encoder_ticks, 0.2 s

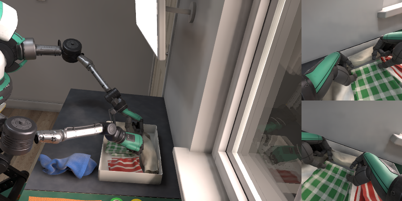R joints 87 34 -91 76 56 -31 64, 697 -66 37, 12 43 -90, 99 1 14, 10, tips 15 29 124, 15 64 125, 6 43 74, -10 41 65, -21 39 59. L joints 104 25 -118 74 58 -22 86, 697 34 35, 11 -42 -90, -99 -1 -12, 11, tips 15 -29 124, 16 -65 125, 6 -44 73, -10 -40 66, -22 -40 59. Torso joints 186. Base. Camera 625 -1134 808, 9 89 -44, 99 -4 13
3036,2435,1013,2909,2685,1694,2781,10,15,29,124,15,64,125,6,43,74,-10,41,65,-21,39,59,3230,2334,705,2885,2713,1792,3030,11,15,-29,124,16,-65,125,6,-44,73,-10,-40,66,-22,-40,59,186,0,0,2048

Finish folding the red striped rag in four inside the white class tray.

3024,2438,1027,2916,2606,1717,2826,12,16,28,124,15,66,126,6,43,74,-10,41,66,-21,39,59,3214,2344,728,2894,2585,1790,3111,13,15,-27,124,15,-66,125,6,-44,74,-10,-40,66,-22,-39,59,185,0,0,2048
